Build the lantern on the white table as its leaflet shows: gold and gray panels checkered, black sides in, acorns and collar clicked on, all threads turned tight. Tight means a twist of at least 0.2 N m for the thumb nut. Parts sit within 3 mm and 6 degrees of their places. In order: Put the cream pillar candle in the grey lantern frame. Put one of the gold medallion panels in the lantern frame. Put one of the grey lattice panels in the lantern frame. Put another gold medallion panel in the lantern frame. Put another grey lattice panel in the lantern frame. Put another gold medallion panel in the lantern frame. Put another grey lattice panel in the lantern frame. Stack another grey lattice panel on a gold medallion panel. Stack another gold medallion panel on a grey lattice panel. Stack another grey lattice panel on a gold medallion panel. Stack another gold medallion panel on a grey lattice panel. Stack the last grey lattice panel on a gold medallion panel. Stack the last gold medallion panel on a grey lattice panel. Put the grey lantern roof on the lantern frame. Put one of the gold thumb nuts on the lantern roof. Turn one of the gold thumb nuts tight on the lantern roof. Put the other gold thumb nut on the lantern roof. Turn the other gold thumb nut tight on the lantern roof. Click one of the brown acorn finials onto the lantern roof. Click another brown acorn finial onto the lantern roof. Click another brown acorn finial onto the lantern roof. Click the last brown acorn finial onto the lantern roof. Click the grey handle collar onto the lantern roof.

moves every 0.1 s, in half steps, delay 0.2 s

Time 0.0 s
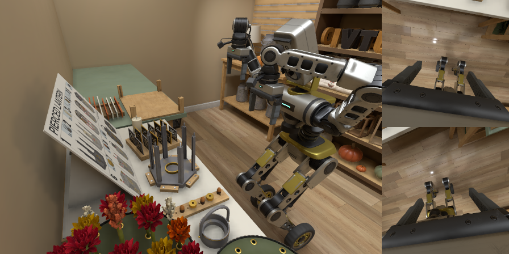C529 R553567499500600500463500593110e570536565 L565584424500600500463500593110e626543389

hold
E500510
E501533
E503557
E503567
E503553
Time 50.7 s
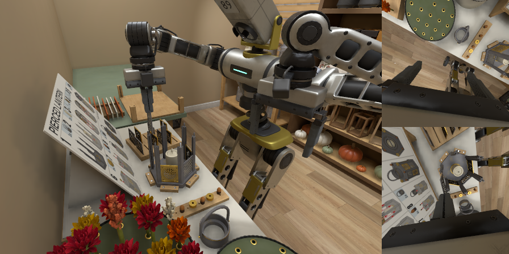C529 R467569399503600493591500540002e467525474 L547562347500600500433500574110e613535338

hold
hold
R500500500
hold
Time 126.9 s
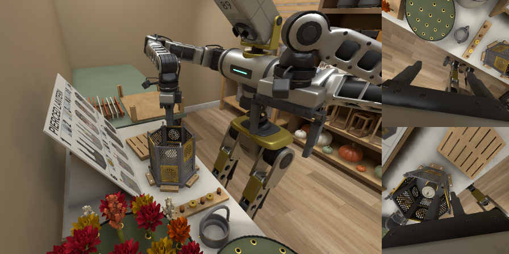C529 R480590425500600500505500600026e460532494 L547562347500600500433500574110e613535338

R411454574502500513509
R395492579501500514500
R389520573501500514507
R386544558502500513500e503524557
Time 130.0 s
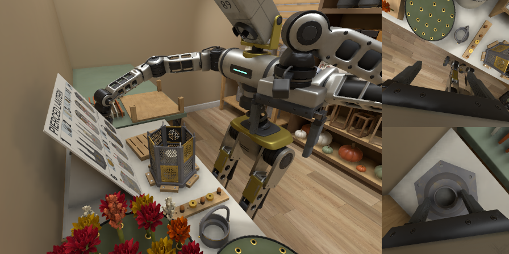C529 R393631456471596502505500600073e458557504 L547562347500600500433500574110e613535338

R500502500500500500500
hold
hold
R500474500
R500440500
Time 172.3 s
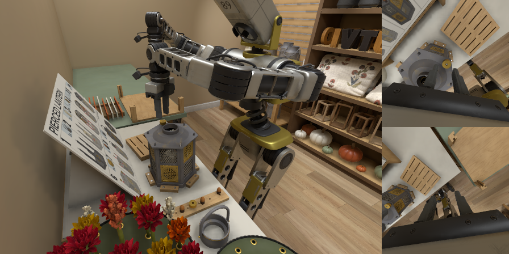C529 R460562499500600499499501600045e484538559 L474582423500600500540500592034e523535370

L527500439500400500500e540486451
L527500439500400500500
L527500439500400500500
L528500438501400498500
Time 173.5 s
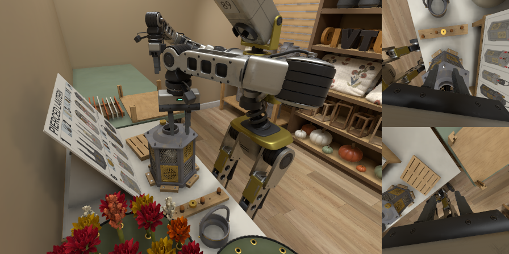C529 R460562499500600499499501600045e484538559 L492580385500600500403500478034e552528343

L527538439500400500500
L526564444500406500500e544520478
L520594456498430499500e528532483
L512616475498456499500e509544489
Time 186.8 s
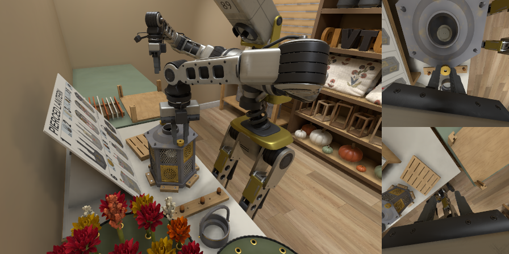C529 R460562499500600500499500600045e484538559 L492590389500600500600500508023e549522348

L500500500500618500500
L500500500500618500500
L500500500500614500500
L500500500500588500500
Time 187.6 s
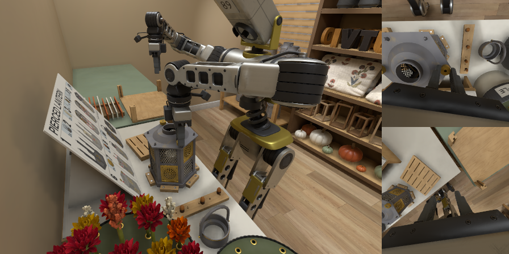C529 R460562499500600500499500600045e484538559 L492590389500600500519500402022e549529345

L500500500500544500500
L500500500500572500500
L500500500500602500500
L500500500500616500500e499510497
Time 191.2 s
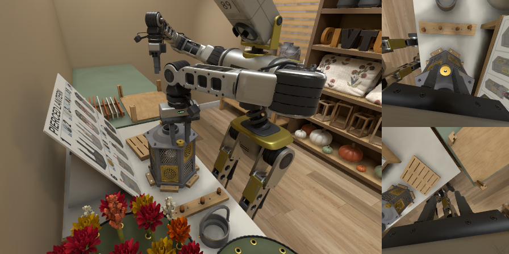C529 R460562499500600500499500600045e484538559 L492590389500600500412500452033e548532345

L501500498500380500500e503482504
L500500500500382500500
L499498502499382502500
L500500500499380502500
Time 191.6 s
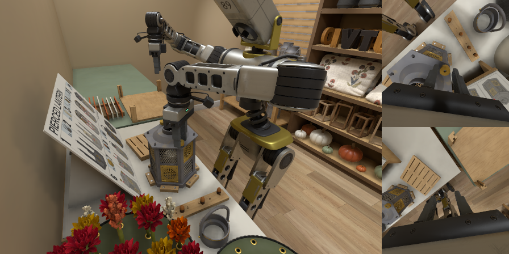C529 R460562499500600500499500600045e484538559 L492590389500600500471500404033e548530345

L500500500500380500500
L500500500500380500500e502482505
L500500500500382500500
L500500500500382500500
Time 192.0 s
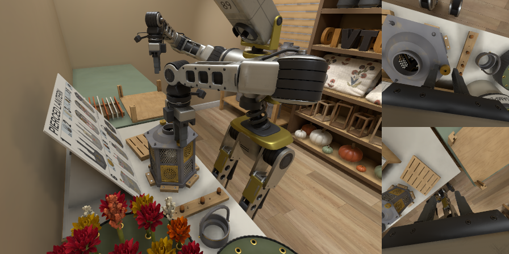C529 R460562499500600500499500600045e484538559 L492590389500600500556500417033e548528346

L500500500500382500500
L500500500500380500500e502478508
L500500500500380500500
L500500500500390500500
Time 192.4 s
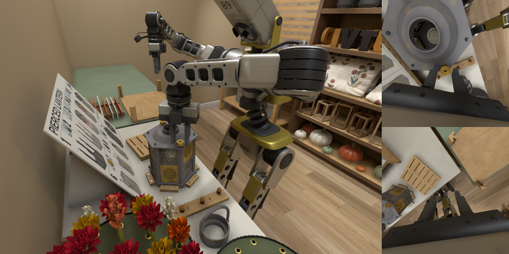C529 R460562499500600500499500600045e484538559 L492590389500600500599500490033e549524347

L500500500500430500500
L502500501500482500481
L500500500500546500500
L500500500500594500500
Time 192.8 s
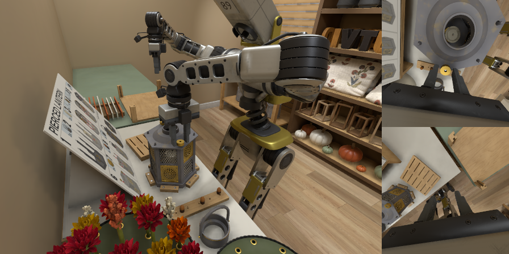C529 R460562499500600500499500600045e484538559 L492590389500600500586500551031e549520348

L500500500500614500500
L500500500500618500500
L500500500500620500500e497512496
L500500500500620500500
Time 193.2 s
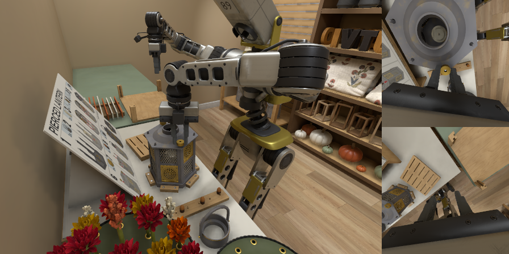C529 R460562499500600500499500600045e484538559 L492590389500600500599500487024e549523347

L500500500500620500500
L500500500500618500500
L500500500500618500500
L500500500500620500500
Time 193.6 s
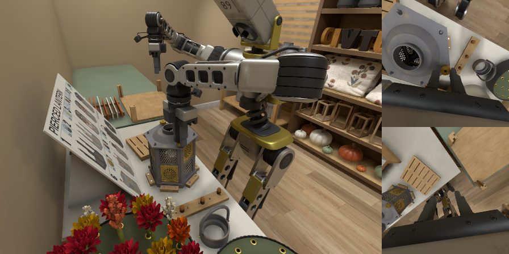C529 R460562499500600500499500600045e484538559 L492590389500600500552500415024e549527346

L500500500501620498500e499510497
L500500500501618498500
L500500500500618500500
L500500500500620500500
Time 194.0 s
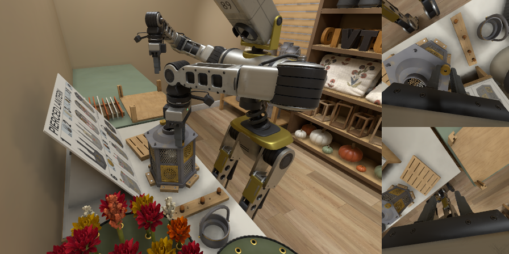C529 R460562499500600500499500600045e484538559 L492590389500600500468500405024e548530345

L500500500500620500500
L500500500500620500500e501504498
L500500500500618500500
L500500500500618500500
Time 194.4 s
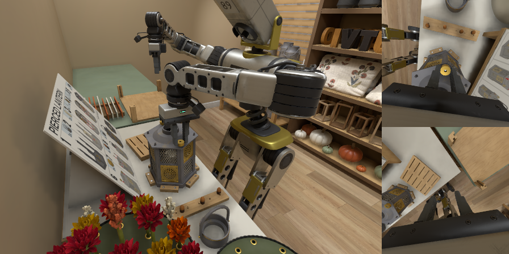C529 R460562499500600499499501600045e484538559 L492590389500600500406500465024e548533344

L500500500501620498500
L500500500501620498500
L500500500500618500500
L500500500500618500500e497506501
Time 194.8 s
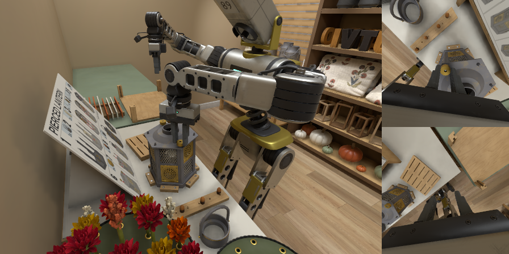C529 R460562499500600500499500600045e484538559 L492590389500600500414500550024e548535344

L500500500500620500500
L500500500500620500500
L500500500500620500500
L500500500500612500500
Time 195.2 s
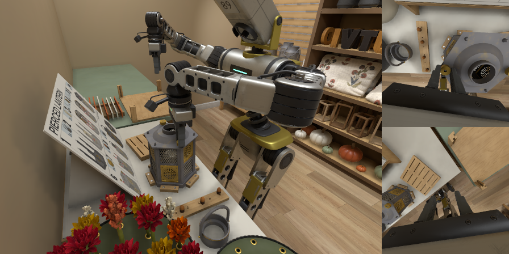C529 R460562499500600500499500600045e484538559 L492590389500600500484500599023e548537344

L500500500500570500500e500500500
L500500500500526500500
hold
hold
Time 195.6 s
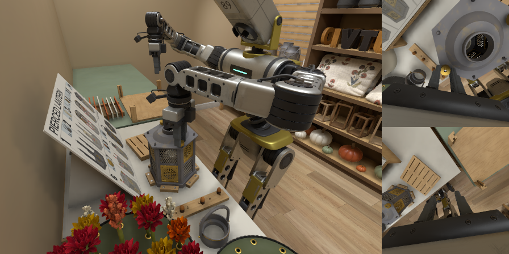C529 R460562499500600500499500600045e484538559 L492590389500600500546500589022e548539343

L500500500500450500511
L500500500500402500500
L500500500500382500500
L500500500500386500500e502488501
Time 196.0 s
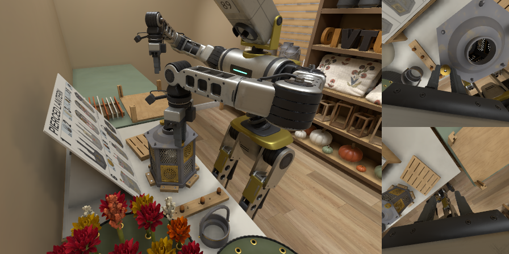C529 R460562499500600500499500600045e484538559 L492590389500600500524500597034e548539343

L500500500500414500500
L500500500500444500500
L500500500500458500500
L500500500500460500500
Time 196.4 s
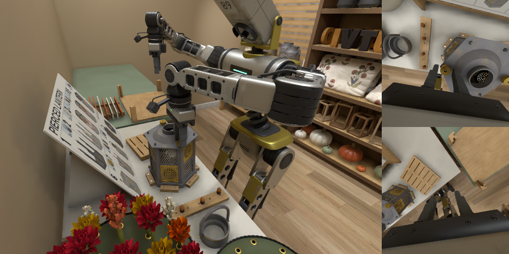C529 R460562499500600500499500600045e484538559 L492591389500600500454500589033e548537344

L500500500500460500500
L500500500500456500500
L500500500500428500500
L500500500500400500500e502488501
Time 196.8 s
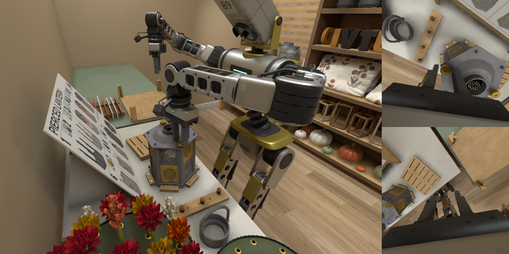C529 R460562499500600500499500600045e484538559 L492591389500600500429500571033e548537344

L500500500500384500500
L500500500499386502500
L500500500499414502500
L500500500500444500500
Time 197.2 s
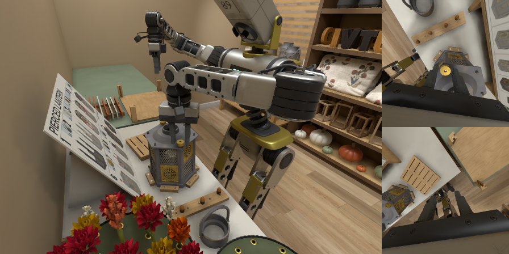C529 R460562499500600500499500600045e484538559 L492590389500600500400500505033e548535344

L500500500500458500500e502490501
L500500500500460500500
L500498500500462500500
L500500500500456500500
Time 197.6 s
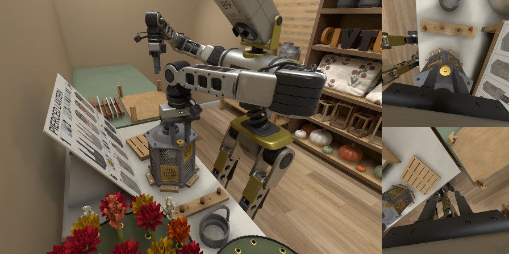C529 R460562499500600500499500600045e484538559 L492590389500600500407500462033e548533344

L500500500500428500500
L500500500500398500500
L500500500499384502500e503484504
L500500500499382502500
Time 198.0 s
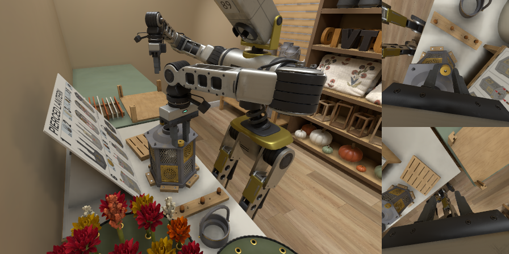C529 R460562499500600500499500600045e484538559 L492590389500600500433500425033e548532345

L500500500500382500500
L500500500500382500500
L500500500500380500500e503482504
L500500500500380500500
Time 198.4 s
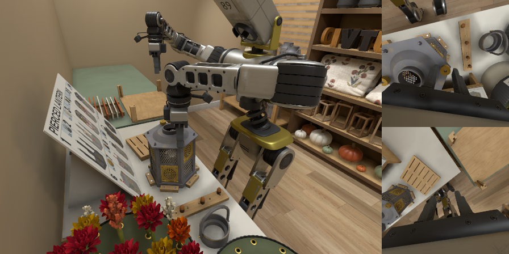C529 R460562499500600500499501600045e484538559 L492591389500600500515500401033e548529345

L500500500500382500500
L500500500499382502500
L500500500499380502500e501480507
L500500500500380500500
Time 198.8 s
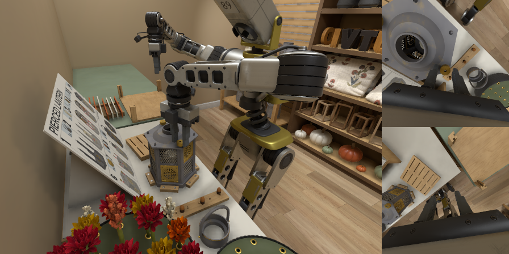C529 R460562499500600500499500600045e484538559 L492591389500600500586500448033e549526346

L500498500500382500500
L500500500500390500500
L500500500500430500500
L500500500500474500500
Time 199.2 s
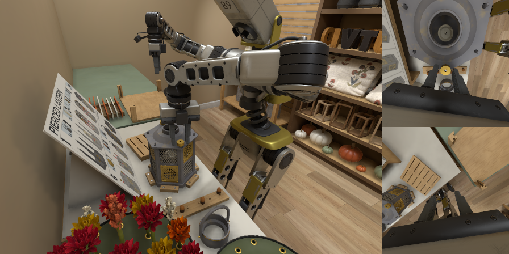C529 R460562499500600500499500600045e484538559 L492590389500600500594500533033e549522347

hold
hold
hold
L500500500500508500481
L500500500500548500500
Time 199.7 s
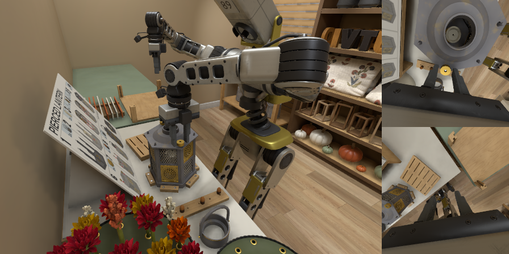C529 R460562499500600500499500600045e484538559 L492590389500600500585500552033e549521348

L500500500500594500500e500510496
L500500500500616500500
L500500500500612500500
L500500500501586498500
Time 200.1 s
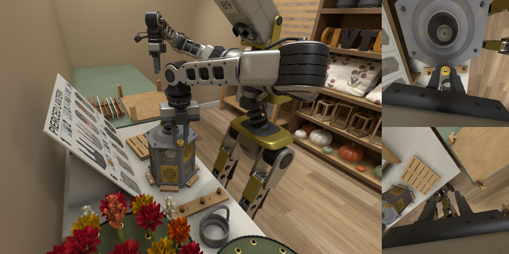C529 R460562499500600500499500600045e484538559 L492590389500600500600500508022e549523347

L500500500501558498500
L500500500500542500500
L500500500500538500500
L500500500500540500490
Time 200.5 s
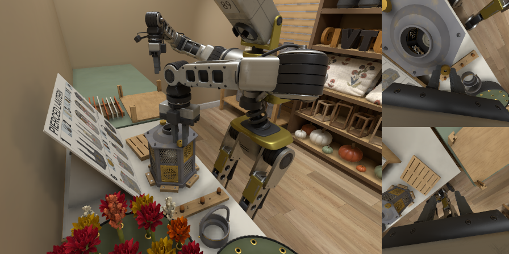C529 R460562499500600500499500600045e484538559 L492590389500600500588500453022e549526346

L500500500500546500500
L500500500500572500500e501504498
L500500500500600500500
L500500500500616500500
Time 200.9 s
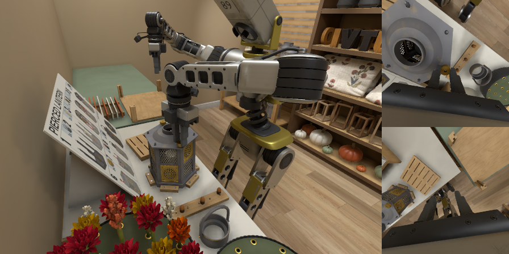C529 R460562499500600500499500600045e484538559 L492590389500600500567500426022e549527346

L500500500500614500500
L500500500500586500500
L500500500500556500500
L500500500500542500500
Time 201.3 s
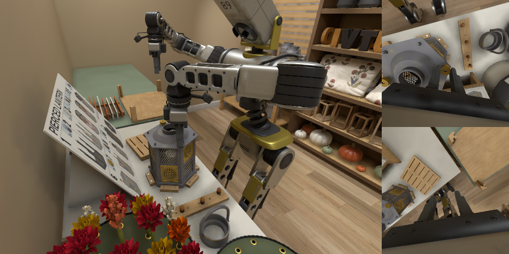C529 R460562499500600500499500600045e484538559 L492591389500600500493500400022e548530345

L500500500500540500500
L500500500500540500500e500498500
L500500500500544500500
L500500500500572500500
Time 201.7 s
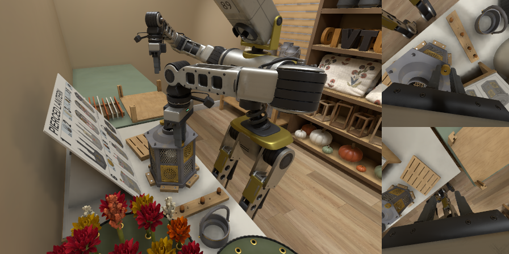C529 R460562499500600500499500600045e484538559 L492591389500600500462500408022e548531345

L500500500500596500500
L500500500500582500500
L500500500500556500500
L500500500500542500500
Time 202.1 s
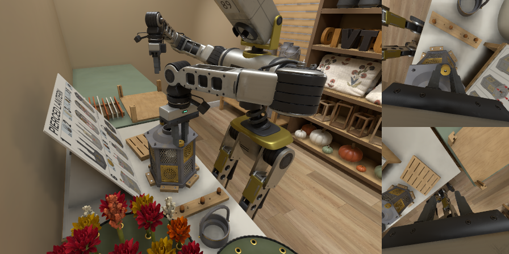C529 R460562499500600500499500600045e484538559 L492591389500600500419500442022e548533344

L500500500500540500500
L500500500500540500500
L500500500500544500500
L500500500500572500500e499500502
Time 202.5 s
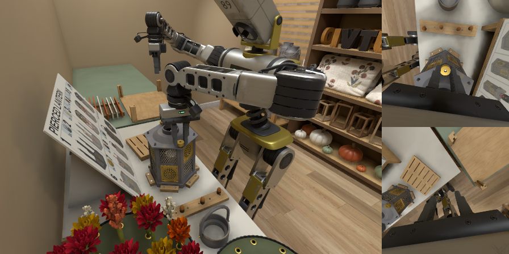C529 R460562499500600500499500600045e484538559 L492591389500600500403500475022e548534344

L500500500498602499500
L500500500498616499500
L500500500500612500500
L500500500501586498500
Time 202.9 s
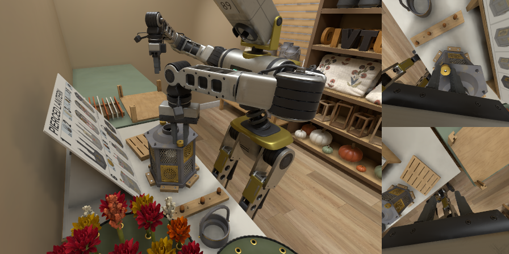C529 R460562499500600499499501600045e484539559 L492591389500600500405500530022e548535344

L500500500501558498500
L500500500500542500500
L500500500500538500500
L500500500500540500500e500498500
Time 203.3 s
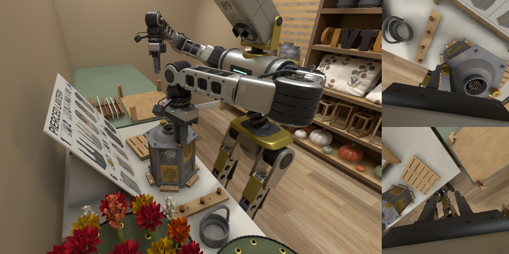C529 R460562499500600500499500600045e484538559 L492591389500600500439500580022e548537344

L500500500500546500500
L500500500500572500500
L500500500500600500500
L500500500500616500500
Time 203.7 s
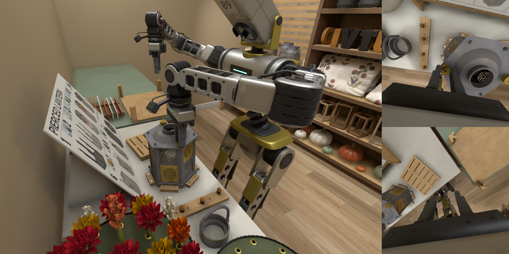C529 R460562499500600500499500600045e484538559 L492591389500600500466500594022e548537344

L500500500500610500500e500502500
L500500500500570500500
L500500500500526500500
hold
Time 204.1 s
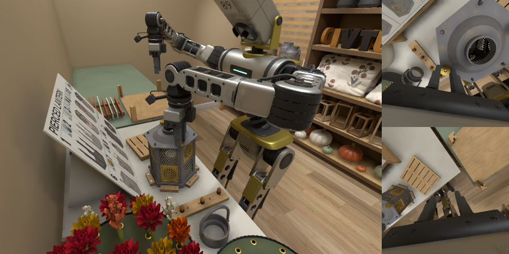C529 R460562499500600500499500600045e484538559 L492591389500600500542500591022e548539343

hold
L500500500500456500511
L500500500500410500500
L500500500500392500500
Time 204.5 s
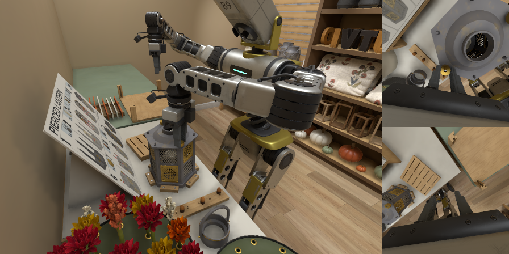C529 R460562499500600500499500600045e484538559 L492591389500600500543500590023e548539344

L500500500500390500500
L500500500500390500500e502486501
L500500500500392500500
L500500500500392500500
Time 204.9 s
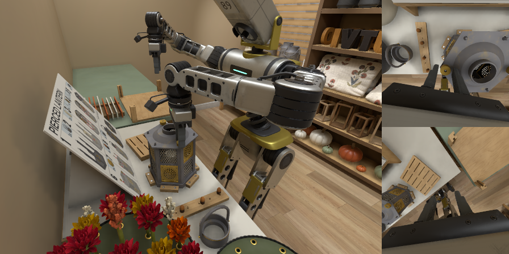C529 R460562499500600500499500600045e484538559 L492591389500600500466500594033e548538344

L500500500500390500500
L500498500500390500500
L500500500500392500500e501486503
L500500500500392500500
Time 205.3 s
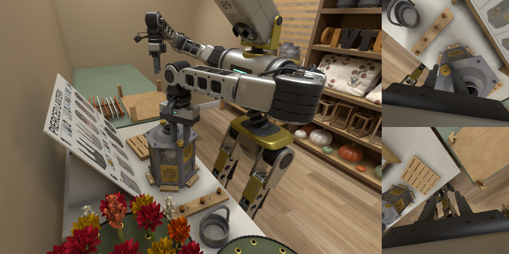C529 R460562499500600500499500600045e484538559 L492591389500600500408500540033e548536344

L500498500499390502500
L500500500499390502500
L500500500500392500500
L500500500500392500500e501486503
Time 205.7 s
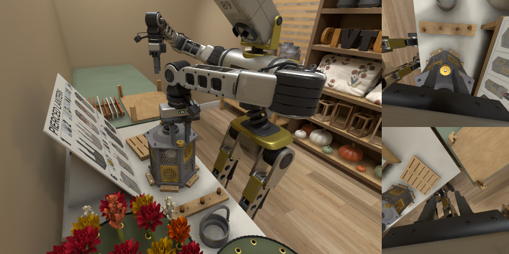C529 R460562499500600500499500600045e484538559 L492590389500600500408500461033e548533344

L500500500500392500500
L500500500499392502500
L500500500499390502500
L500498500500390500500e503484504
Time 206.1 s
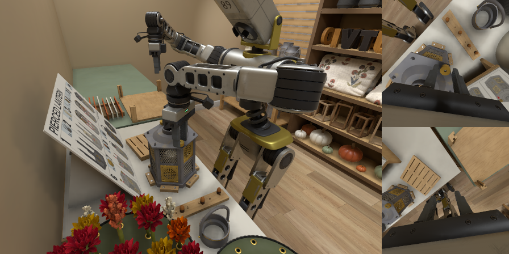C529 R460562499500600500499500600045e484538559 L492591389500600500473500404033e548531345

L500500500500392500500
L500500500500392500500
L500500500500398500500
L500500500500436500500
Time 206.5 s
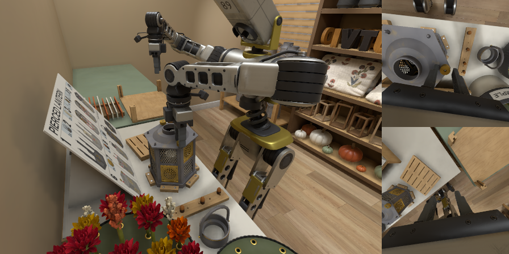C529 R460562499500600500499500600045e484538559 L492590389500600500542500409033e548528345

L500500500500484500481
L500500500500544500500e500500500
L500500500500590500500
L500500500500610500500
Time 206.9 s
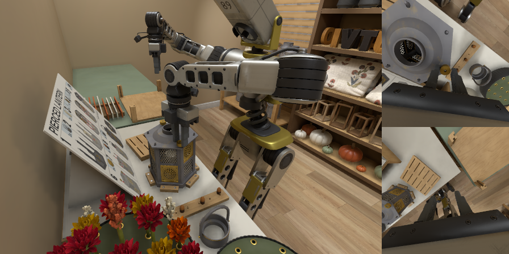C529 R460562499500600500499500600045e484538559 L492590389500600500569500428024e549527346

L500500500500614500500
L500500500500616500500
L500500500500616500500e498508499
L500500500500614500500
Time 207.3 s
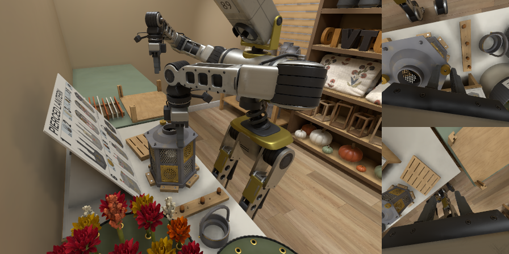C529 R460562499500600500499500600045e484538559 L492591389500600500485500401024e548531345

L500500500500614500500
L500500500500614500500
L500500500500616500500
L500500500500616500500e497506501
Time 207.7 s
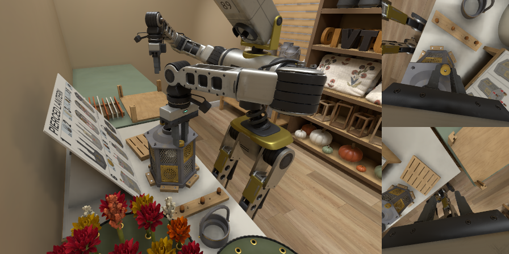C529 R460562499500600500499500600045e484538559 L492591389500600500422500437024e548532345

L500500500500610500500
L500500500500594500500
L500500500500576500500
L500500500500566500500
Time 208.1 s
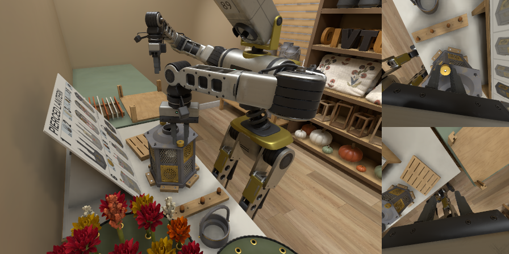C529 R460562499500600500499500600045e484538559 L492591389500600500401500514024e548534344

L500500500500564500500
L500500500500564500500
L500500500500564500500
L500500500498564499500
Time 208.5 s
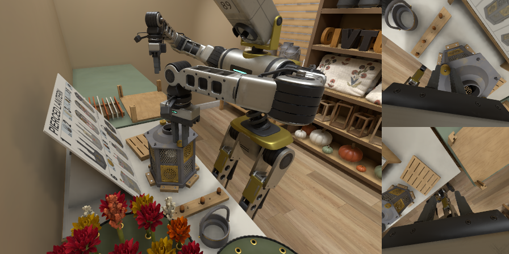C529 R460562499500600500499500600045e484538559 L492591389499600500420499560024e548536344

L500500500498560499500e496498503
L500500500501546498500
L500500500501532498500
L500500500500524500500
